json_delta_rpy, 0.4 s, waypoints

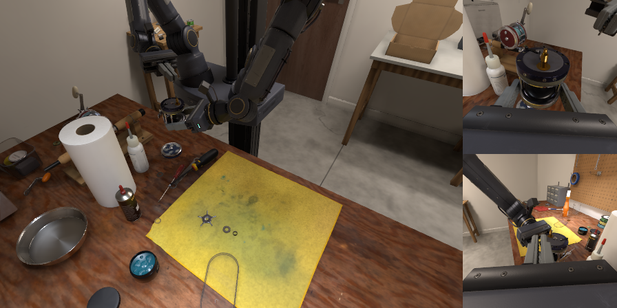R 396 69 228, 35 92 -15, 93 -34 11, 3. L 459 124 126, 30 -89 -34, -95 -32 0, 69. Base. Camera 898 632 594, -60 -41 -69, -56 83 0

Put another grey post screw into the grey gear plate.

{"right": {"position": {"x": 7.1, "y": 38.0, "z": -12.3}, "rotation": {"roll": 4.5, "pitch": 4.1, "yaw": -0.7}, "grip": 0.05}, "left": {"position": {"x": 0.3, "y": 0.7, "z": 0.4}, "rotation": {"roll": -0.1, "pitch": -0.1, "yaw": 0.0}, "grip": 0.54}, "base": {"forward": 0.0, "left": 0.2, "turn_left": 0.0}}
